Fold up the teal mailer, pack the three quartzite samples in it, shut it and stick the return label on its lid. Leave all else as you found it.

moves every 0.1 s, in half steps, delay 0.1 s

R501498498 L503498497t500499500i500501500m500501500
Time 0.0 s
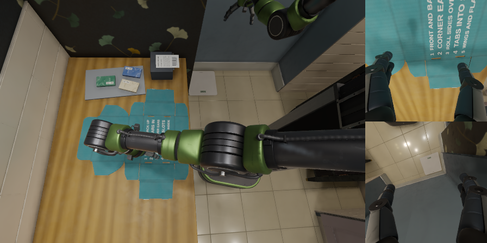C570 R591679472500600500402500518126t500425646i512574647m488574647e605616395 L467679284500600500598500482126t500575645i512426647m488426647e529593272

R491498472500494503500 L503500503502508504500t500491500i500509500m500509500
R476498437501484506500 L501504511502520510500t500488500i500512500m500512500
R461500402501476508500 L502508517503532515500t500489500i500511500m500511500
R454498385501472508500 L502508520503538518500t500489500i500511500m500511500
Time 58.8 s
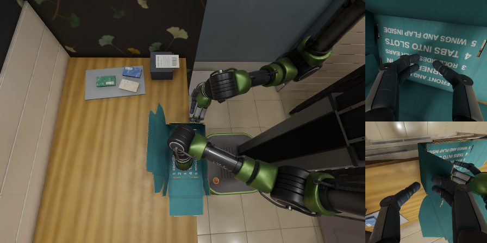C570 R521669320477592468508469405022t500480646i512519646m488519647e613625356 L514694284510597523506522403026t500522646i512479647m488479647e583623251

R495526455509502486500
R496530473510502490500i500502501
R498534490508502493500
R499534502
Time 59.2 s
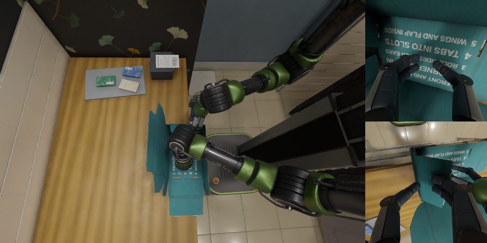C570 R521673315482595473506473404022t500480646i512518646m488519647e606626354 L514694284510597523506523403026t500522646i512479647m488479647e583623251

R498534509497500497500i500503501
R497534513491498498500
R497534513483498499500
R498536512474496500500i500500501
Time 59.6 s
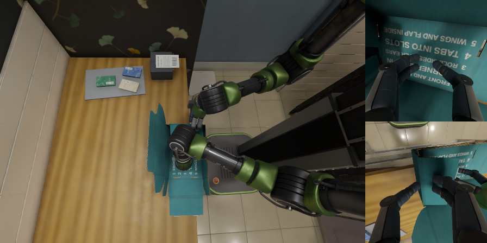C570 R521677316484593468506469405024t500480646i512523647m488519647e608626354 L514694284510597523506523403026t500522646i512479647m488479647e583623251

R498540509473496501500i500497501
R498540506476496501500i500495500
R499540504485498503500i500494500 Lt500519503
R500542500495498506500i500494500
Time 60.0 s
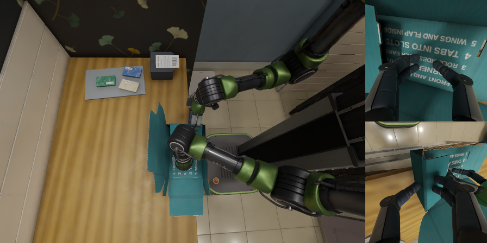C570 R520682317484587453508454412026t500480646i512525648m488520647e612625354 L514694284510597523506523403026t500522645i512479647m488479647e583623251

R501546498505500509500m500500499
R503550497514502509500i500490499
R504554495521504509500t500499500i500487498m500497499 Lt500519504
R505558494528506510500i500483497
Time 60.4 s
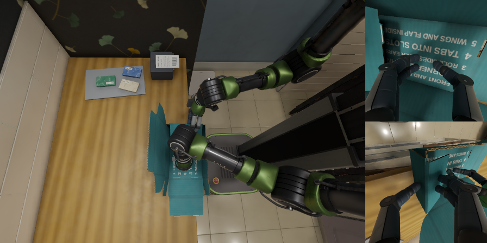C570 R520685316479587455510456411034t500479646i512534648m488527647e614625356 L514694284510597523505523403026t500522645i512479647m488479647e583623251

R507564495536508509500t500503499i500489498m500494499
R507568495545510508500t500507498i500485497m500490498
R507568498543510507500
R493504499498500499500i500479499m500484499 L493504499500500500500
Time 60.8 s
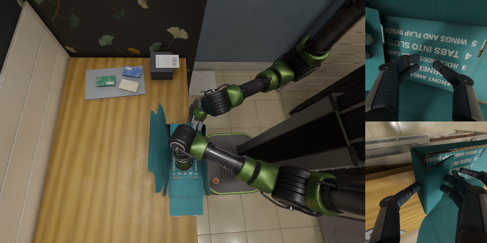C570 R520687315470590468508469405044t500480645i512545646m488537646e612625357 L514694284509597523505523403027t500523645i512479647m488479647e583623251

R492504501495498496500
R492504501 L494506498501500498500
L497508495
Lt500513502
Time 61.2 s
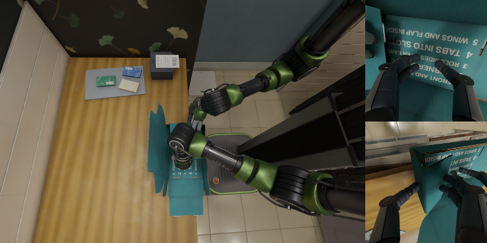C570 R520686315472589464509465407042t500478645i512541648m488534648e613625357 L513694285510597523505522403031t500527647i512479647m488479647e583623251

Lt500512502
R497512497501498498500i500482498m500488498 Lt500511501
R497516497499496494500 Lt500510501
R498520496498494493500m500488498 Lt500508501
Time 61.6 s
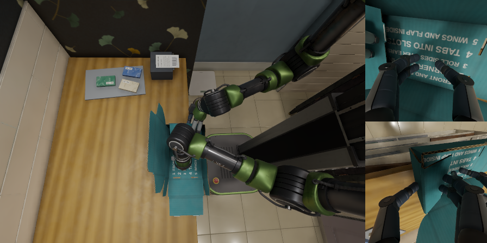C570 R519686315473589464509465407042t500478645i512541648m488534648e613625357 L513694285510597523505523403031t500527647i512479647m488479647e583623251

R499524494496494492500 Lt500507501
R502526494499494494500i500481498m500486498 Lt500506501
R503530497505496497500
R504534498510498500500t500507499 Lt500504500
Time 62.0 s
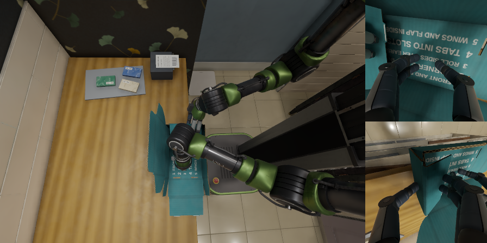C570 R519686315476589462510463408042t500478645i512541648m488534648e612625356 L513694285510597523505522403031t500527647i512479647m488479647e583623251

R503538500512500502500
R504542501516502503500 Lt500503500
R497500497498500499500 L497500497500500500500t500502501
Lt500502501
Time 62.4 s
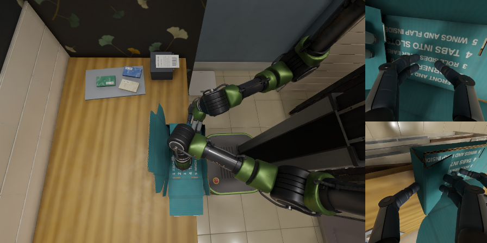C570 R519686315473589463510465407042t500478645i512541648m488534647e613625357 L513694285509597523505522403030t500526646i512479647m488479647e583623251

Lt500501501
Rt500508498i500485498m500489498 Lt500501500
R501506498503498500500 Lt500499500
R501506498 Lt500498499
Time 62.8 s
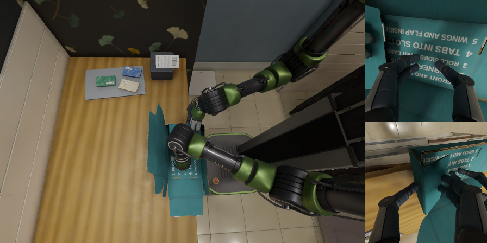C570 R519686315475589462510463408040t500477646i512537648m488531648e612625356 L513694284510597523506522403030t500526647i512479647m488479647e583623251

L503488500505494504500t500500499i500498500m500498500
L501464498510484510500t500500499
L503442497516474515500t500502500i500495500m500495500
L503430497518468519500
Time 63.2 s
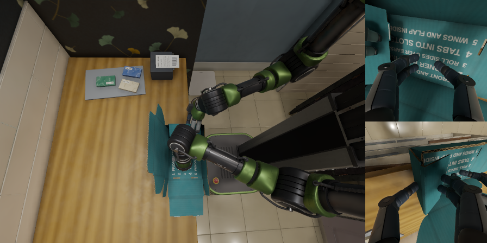C570 R519686315475589462510463407040t500477646i512537648m488531648e612625356 L512687284501596529514528405034t500526646i512476647m488476647e586624249

L501428496520466519500t500503500i500495500m500495500
L496432492523466516500i500497500m500497500
L493438489526464513500t500503500i500497500m500497500
L492442488526464513500
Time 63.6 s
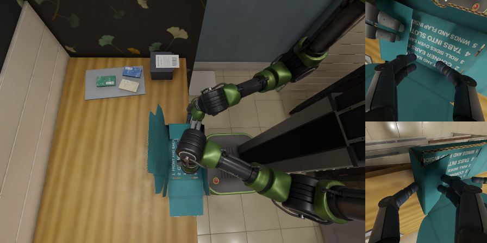C570 R519686315475589462510463407040t500477646i512537648m488531648e612625356 L511676284485591540529542414041t500529646i512472647m488472647e594625245

L490442490526464513500t500503500i500497500m500497500
L492442488526464513500t500503500
L492440488527464511500t500504500i500496500m500496500
L491440485527464511500
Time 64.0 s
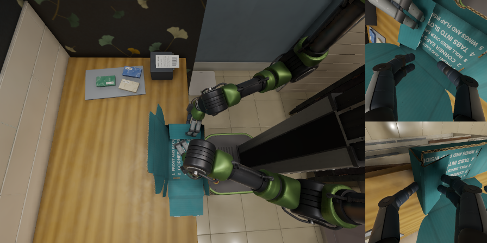C570 R519686315475589462510463407040t500477646i512537648m488531648e612625356 L509667282471583547541555427046t500532646i512469647m488469647e599626242

L490440487526464513500t500503500i500496500m500496500
L486438489524464515500
L482436493520462516500t500504500i500497500m500497500
L475434495517460517500t500503500
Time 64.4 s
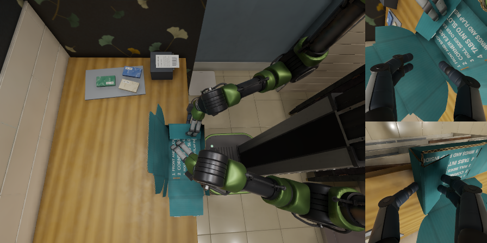C570 R519686315475589462510463407040t500477646i512537648m488531648e612625356 L507656280454573550549568446053t500536646i512465647m488465647e604626241

L473432499515460517500t500504500i500496500m500496500
L472430500515460517500
L472428500515460517500t500503500i500496500m500496500
L472428500515458517500
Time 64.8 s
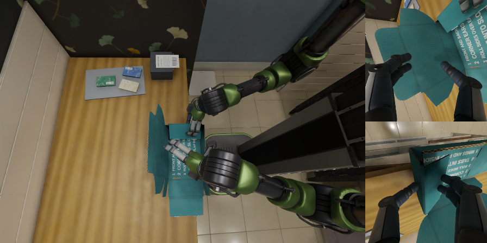C570 R519686315475589462510463407040t500477646i512537648m488531648e612625356 L501644280436564542553577464061t500539646i512462647m488462647e605626240

L458442502510460513500t500504500i500496500m500496500
L434464505503462505500
L422502507498468496500t500503500
L428540506496476486500
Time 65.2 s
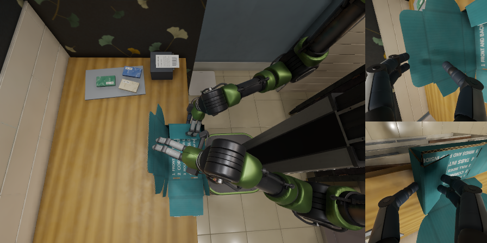C570 R519686315475589462510464407040t500477646i512537648m488530647e612625356 L492637280425560529556580479068t500543646i512458647m488458647e597626243

L462554503494486485500
L504538501
L541524500499502494500
L560514499500508497500i500509500m500512500
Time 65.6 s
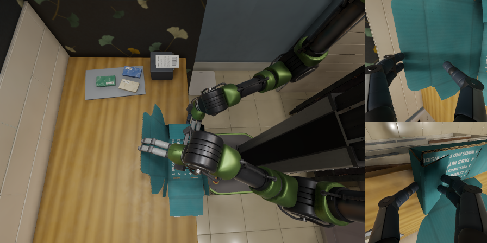C570 R519686315475589462510464407040t500477646i512537648m488530647e612625356 L489642280426563523561577482082t500544646i512446646m488444646e594625244

L565514499498510499500i500513500m500517500
L568514499498510499500i500517500m500521500
L567516500498510499500i500521500m500525500
L567518500500512497500i500523500m500528500
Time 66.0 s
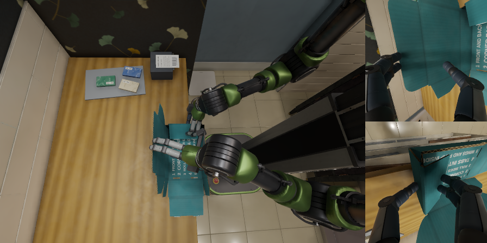C570 R519686315475589462510464407040t500477646i512537648m488530647e612625356 L498642280425561527558579480083t500544646i512445646m488442645e604626241

L565518499498512496500i500526500m500531500
L565520499498512496500i500527499m500533499
L552520499i500528498m500533499
L531514500i500511499m500531498
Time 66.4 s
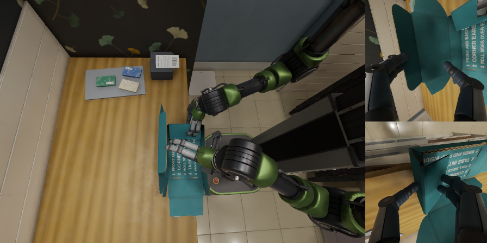C570 R519686315475589462510463407040t500477646i512537648m488530647e612625356 L509643280426560531555580477062t500544646i512471645m488460646e614626237

Li500492501m500526497
L505506497i500487502m500517498
Lm500510499
Lm500504500
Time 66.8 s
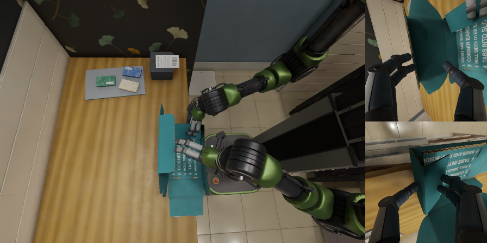C570 R519686315475589462510464407039t500477645i512537648m488530647e612625356 L510643280427561531556579477061t500544646i512459647m488473645e615626236

Rt500510497m500492499 Li500497500m500501500
Lm500498500
Li500499500m500496500
Lm500495501
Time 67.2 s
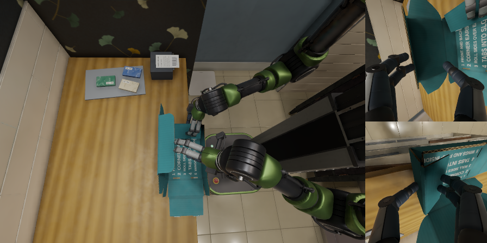C570 R519686315475589462510464407039t500477645i512537648m488530648e612625356 L510644280427561531556579477065t500544646i512458647m488466646e615626236

L503502500m500495501
Lm500497500
L501500498500504500500t500499500i500501500
L494490488506514505500
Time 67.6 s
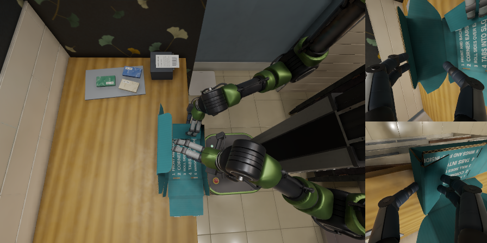C570 R519686315475589462510464407039t500477645i512536648m488530648e612625356 L510644280427561531556579477069t500544646i512458647m488458647e615626236

L483478473514524511500t500497500i500503500m500502500
L473470457520532516500t500495500i500504500m500505500
L466468447523536519500t500495500
L460468432525536517500t500493499i500505499m500506499
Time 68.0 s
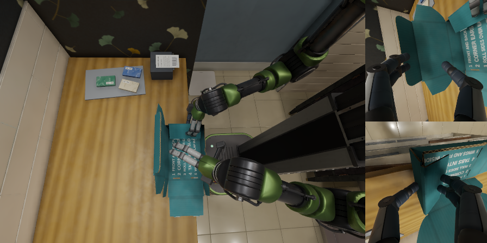C570 R519686315475589462510464407039t500477645i512536648m488530648e612625356 L506639275430552549546585476061t500539646i512461647m488462647e617625238

L456472421526536516500t500498500i500502500m500502500
L455474412527538514500t500496500i500503500m500503500
L454476411527538514500t500500501m500501500
L447484429526538509500t500497500i500503500m500502500
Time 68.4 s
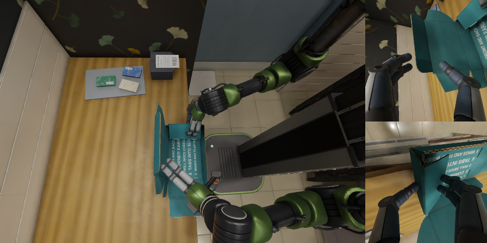C570 R519686315475589462510464407038t500477645i512536648m488530648e612625356 L497634260441535573532593482053t500535646i512465647m488465646e607626240

L441492452525540505500t500499500
L437500472521542499500
L436504484521544496500i500502500m500502500
L435506488519544495500
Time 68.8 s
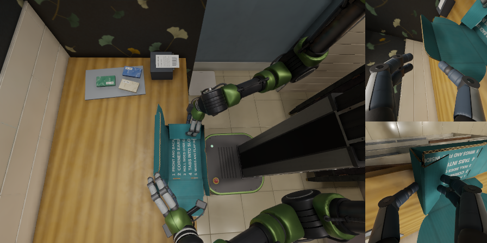C570 R519686315475589462510464407038t500477645i512536648m488530648e612625356 L487634255461524589529595488051t500534646i512467647m488467646e587624234

L434508493518544494500
L440512508518544491500
L449518528514544489500
L459524547511542486500
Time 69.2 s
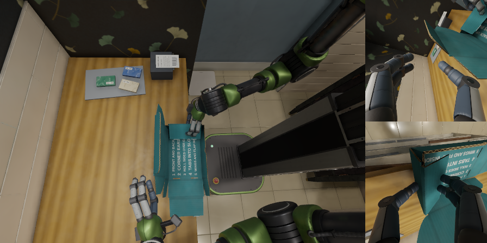C570 R519686314475589462510464407038t500478645i512536648m488530648e612625356 L478636256484516597530595490050t500534646i512467647m488467646e565616228

L469526560509538486500
L490532579503530490500
L511536594498520496500
L534528576497510500500
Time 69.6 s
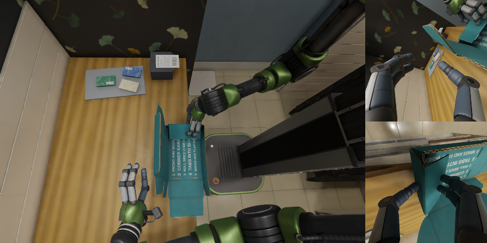C570 R519686314475589462510464407038t500478645i512536648m488530648e612625356 L476642270505513599533593486050t500534646i512467647m488467646e552609231

L547516546498504506500
R504502501 L555504519501502508500
R504500501 L557500505500502510500
R503498503 L557500503501502508500
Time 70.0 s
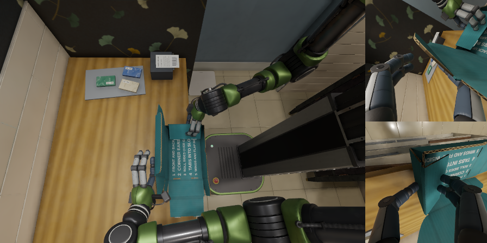C570 R519686314475589462510464407038t500478645i512535648m488530648e612625356 L484643274506514599529595485050t500534646i512467647m488467646e561615234

R502496501 L557500503501500508500
R503494503 L557500503501500508500
R500494503m500492499 L559500504502502510500
Ri500491499 L559498504502502510500
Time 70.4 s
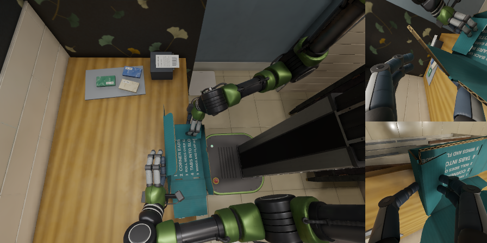C570 R519685315476589462511464407036t500478645i512533647m488529648e613625357 L492643275505514599524596485049t500534646i512467647m488467646e571619235

R502496501i500493499m500491498 L556500504501502508500
R502498501 L540500504
L523500503500500503500
hold
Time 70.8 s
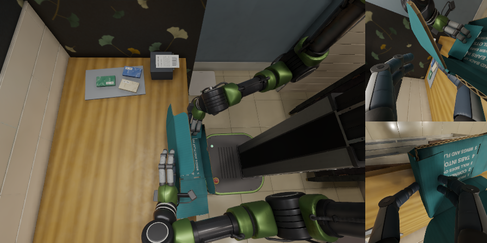C570 R519685315476589462511464407035t500478645i512531647m488530647e613625357 L500643275505514599520597485049t500533646i512467647m488467646e578622236

hold
hold
R497502500 L482498493501496496500t500504500i500498500m500498500
R497504500 L461494484501494493500t500506500i500496500m500496500
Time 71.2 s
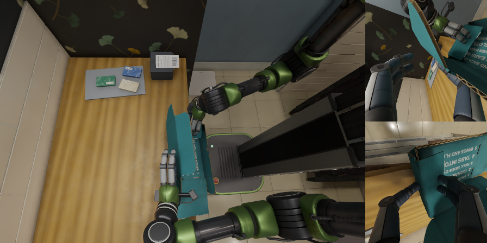C570 R519685315475589462511464407035t500478645i512531647m488530647e613625357 L499643275505514599521597486049t500533646i512467647m488467646e578622236

R496506499 L445492476500492490500t500508500i500495500m500495500
L439490474499490489500t500507499
R497506500 L437494470500490487500t500508499i500495500m500495500
R497508500 L438496468500488487500t500507499i500495500m500495500
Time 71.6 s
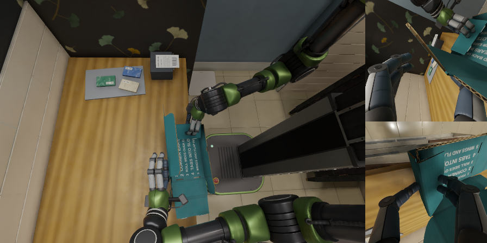C570 R518685315475589462511463408035t500479645i512532647m488529647e612625356 L488642270500513599529595487066t500544645i512461647m488461646e569618233

L440498466499488489500t500504500i500495500m500495500
R500508500 L443500462499488489500t500502501i500495500m500495500
R503508500 L461512440498486490500i500496500m500496500
L480524417496484492500t500502500i500495500m500495500
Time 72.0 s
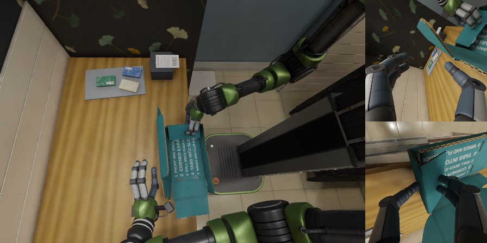C570 R517686315475589462510463408034t500479645i512532647m488528647e611625356 L479643262494514599536593489074t500547645i512456647m488456646e560614230

L497534399495482493500t500502500i500496500m500496500
L503538394495482493500t500503500i500496500m500496500
L516546405493486492500t500504500i500496500m500496500
L524554416493490489500i500496500m500496500
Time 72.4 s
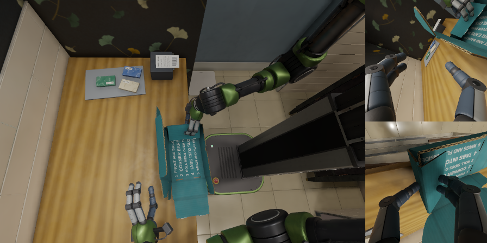C570 R517686315475589462510463408034t500479645i512532647m488528647e611625356 L479650245485517597541591490083t500551645i512451647m488451646e560613223

L531560427493494487500t500505500i500495500m500495500
L534564432494496485500
L538564443494496485500t500505500i500495500m500495500
L542564457493498484500
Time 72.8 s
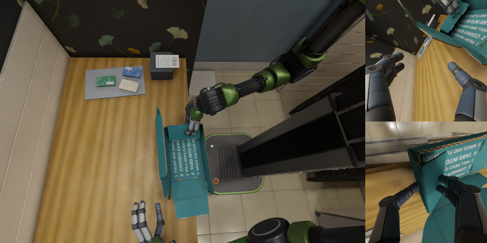C570 R517686315475589462510463408034t500479645i512532647m488528647e611625356 L485662234484521596549587489093t500556645i512446647m488446647e560612219

L547562477491500482500t500505500i500495500m500495500
L553562492490504481500
L556564501490504481500t500505500i500495500m500495500
L555560506490504481500
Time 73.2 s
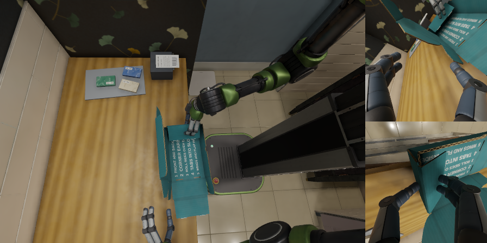C570 R517686315475589462510463408034t500479645i512532647m488528647e611625356 L492671232488527596556581485102t500560645i512441647m488441647e562613218

L539542506493504487500
hold
hold
hold
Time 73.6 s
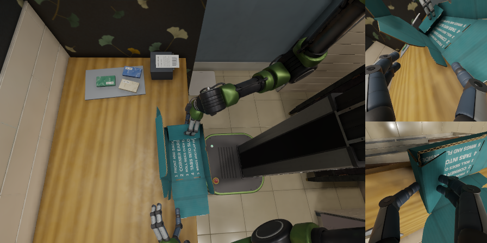C570 R517686315475589462510463408034t500479645i512532647m488528647e611625356 L497677232491530595561577481106t500562645i512439647m488439647e563613219

L502500501
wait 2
L498506524501498496500
L495512550502496491500t500499500m500501500
L493520569502494488500m500501500
